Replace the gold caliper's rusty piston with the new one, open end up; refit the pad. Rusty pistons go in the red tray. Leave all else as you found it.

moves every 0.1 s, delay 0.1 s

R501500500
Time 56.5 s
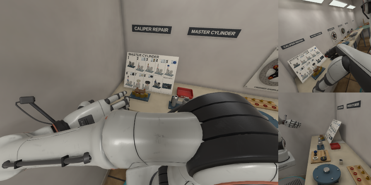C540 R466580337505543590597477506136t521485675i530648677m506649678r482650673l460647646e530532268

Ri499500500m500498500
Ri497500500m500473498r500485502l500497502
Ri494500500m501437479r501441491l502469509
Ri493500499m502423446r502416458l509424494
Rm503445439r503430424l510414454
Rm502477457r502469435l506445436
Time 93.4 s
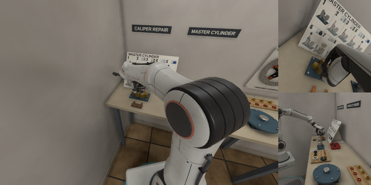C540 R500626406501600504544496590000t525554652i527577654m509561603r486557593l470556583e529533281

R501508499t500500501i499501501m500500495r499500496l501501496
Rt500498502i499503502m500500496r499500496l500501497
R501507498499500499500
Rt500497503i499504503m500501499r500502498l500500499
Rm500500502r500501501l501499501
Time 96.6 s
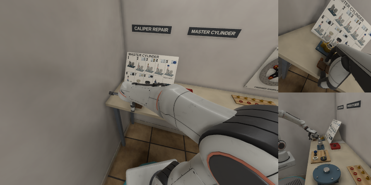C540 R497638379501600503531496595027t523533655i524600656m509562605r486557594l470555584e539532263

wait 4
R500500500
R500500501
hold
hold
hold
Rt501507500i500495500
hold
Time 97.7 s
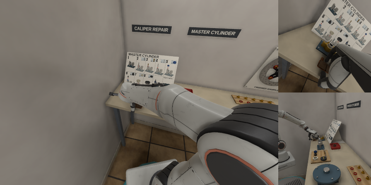C540 R497639380501600503531496595027t523533655i524600656m509562605r486557594l470555584e538532264

Ri501495500
Ri500495500
Rt500501500i501495500
Rt500501500i500495500
Rt500499500i500501500
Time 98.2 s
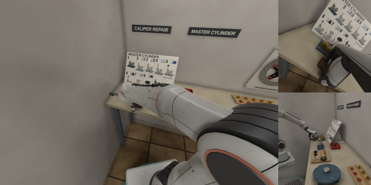C540 R497639380501600504531496595016t524540655i524593657m509562605r486557594l470555584e538532264

Rt500502498i501496498m500500499r500500499l500500499
Rt500507497i501492496m500500495r500500496l501501497
Rt501510496i502489495l501501496
Rm500500495r500500496l501501496
Rt501511497i502488496m500500496r500500496l501501496
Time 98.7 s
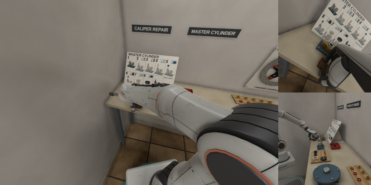C540 R497639380501600504531496595016t524540654i525592656m509562601r486557590l470556581e538532264

Rm500500496r500500496
R501498499m500500496r500501496l500501497
R501497499m500500496r500501496l500501497
R500496500t501512496m500500496r499501496l500501497
R500494500m500500496r499501496l500501497
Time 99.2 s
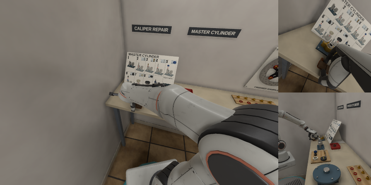C540 R497638379501600504531496595016t524539655i525591657m509562594r486558584l470558576e538532263

R501493500
R501493500i502488494m500501497r500502498l500501498
R501495500
hold
R500498500m500501499r499502499
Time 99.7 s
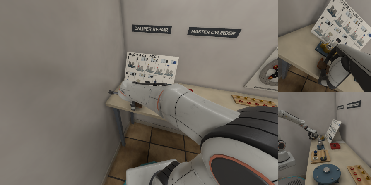C540 R497636379501600504531496595016t524539655i524591657m509563590r486560580l469559573e539532262

hold
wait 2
R501491499
R501481500
R501468501
R501462504
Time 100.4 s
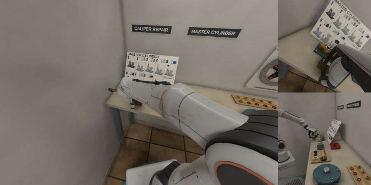C540 R497630380501600504531496595017t524539655i524591657m509564589r485561580l469559572e540532261

R503466513
R506477524
R509488537499499500500
R510497545
R510501542501499500500
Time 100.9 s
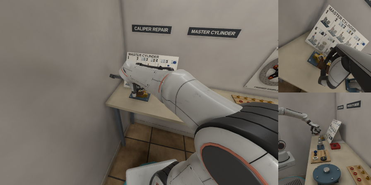C540 R499618392501600502530497595017t524539655i524591657m509564589r485561580l469559572e537532264

R508501535501499500500
R505503521
R503506509
R502504503502500500500
R501501501
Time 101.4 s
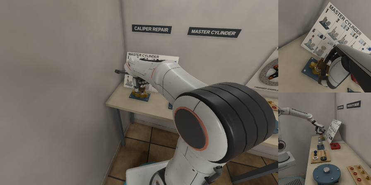C540 R502620405501600502529498596017t524539655i524591657m509564589r485561580l469559572e532532276

hold
R500499499501500500500
hold
hold
hold
hold
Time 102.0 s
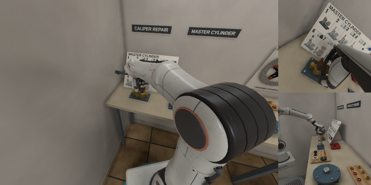C540 R502620406501600503529496596017t524539655i524591657m509564589r485561580l469559572e532532276

hold
hold
R501498498
hold
R501499499
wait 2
R501500499
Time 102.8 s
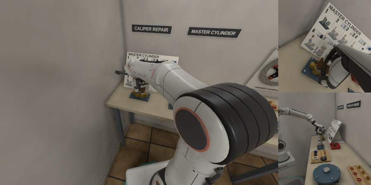C540 R502620406501600503529496596017t524539655i524591657m509564589r485561580l469559572e532532276

R501502499
R501502499
R500501499
R500500498
R501500498
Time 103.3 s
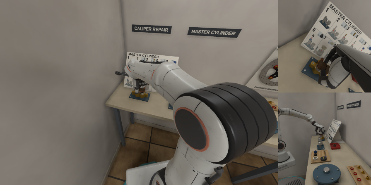C540 R502622405501600503529496596017t524539655i524591657m509564589r485561580l469559572e532532276

R502500499
hold
R502500500
R501501501
R501503500
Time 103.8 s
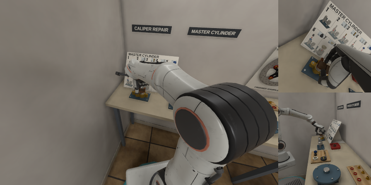C540 R503622405501600503529496596017t524539655i524591657m509564589r485561580l469559572e532532276

R500504499
R500505499
R500506499
R501504499
hold
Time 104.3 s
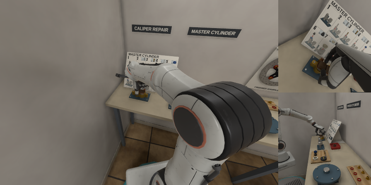C540 R502625405501600503529496596017t524539655i524591657m509564589r485561580l469559572e532533277

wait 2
Rt500506498i501494498
Rt501500500i500499500
Rt500499500i500501500
Rt500498500i500502500
Rt499497500i499503500
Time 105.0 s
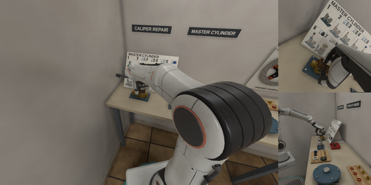C540 R502625405501600503529496596018t525538655i524592657m509564589r485561580l469559572e532533277

Rt499497500i499503500
R500497499t498492502i499509499m500499506r500497504l501498503
R500494499t496489511i497513509m500499508r501496505l501496505
R501488500t496493509i497511510m500499508r500498509l501497508
R501481500m500500509r500500506l501499505
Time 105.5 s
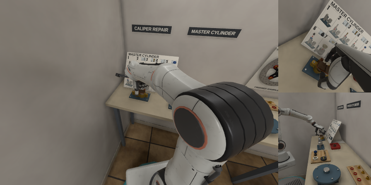C540 R502623405501600503529496596036t521527664i521606665m509563596r486557585l469556578e532532277

R500473498t499500501i500501502m500500508r500500504l501500503
R499469495502502501500t500499501m500499506r500500503l501500502
R497472488505504503500r500500503l500500502
R496476481509506504500t501499500m500500501r500500503l500500503
R496480478512508505500t501499500r500500503
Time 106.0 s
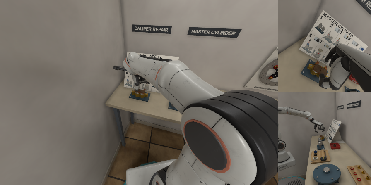C540 R501610402498600509533492594037t520526666i521607667m509562605r486558591l469556582e534532271

R497481477513509505500r500499502l501500502
R498483478514509505500
R498484480515508505500
R499487483513506506500
R500490485511505506500
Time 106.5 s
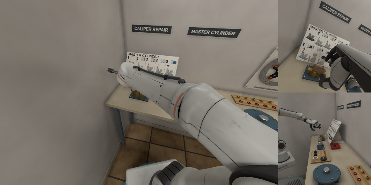C540 R499600392492593537549472582038t521526665i521607667m509562605r486557594l470555584e544534253

R500493490508504505500
R500496494505502503500
R500498497502501501500
hold
R501500500500500500500
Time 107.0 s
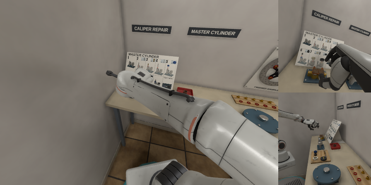C540 R499597389489587548555466576038t521526665i521607667m509562605r486557594l470555584e550536247

R501500500
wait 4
R500500501
hold
hold
hold
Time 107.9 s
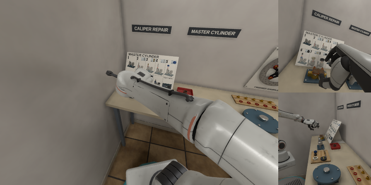C540 R499597389489587548555466576038t521526665i521607667m509562605r486557594l470555584e550536247

hold
hold
hold
hold
hold
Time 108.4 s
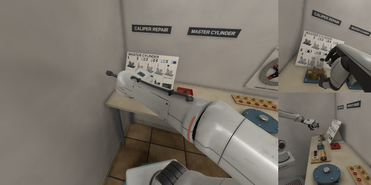C540 R499597389489587548555466576038t521526665i521607667m509562605r486557594l470555584e550536247

hold
hold
hold
hold
hold
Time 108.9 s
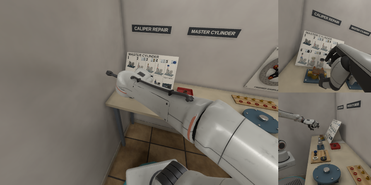C540 R499597389489587548555466576038t521526665i521607667m509562605r486557594l470555584e550536247

done
